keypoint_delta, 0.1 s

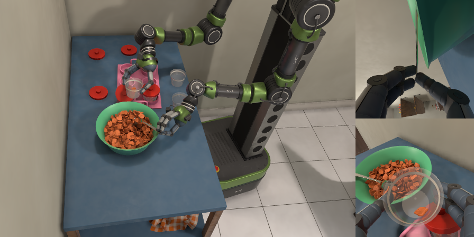R -86 914 972, -40 56 -73, -87 0 49, 63, tips 0 -42 145, 12 40 147, -12 37 147. L 40 949 775, -67 -1 -74, 27 93 -26, 0, tips 0 9 144, 12 -5 146, -12 -5 146. Base. Camera 1839, 8 75 66, 99 -11 0

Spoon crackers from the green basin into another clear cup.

R500500500488500507513500493t500509499i500493499m500492499 L507494483491505509496503504t500475485i500522487m500523486
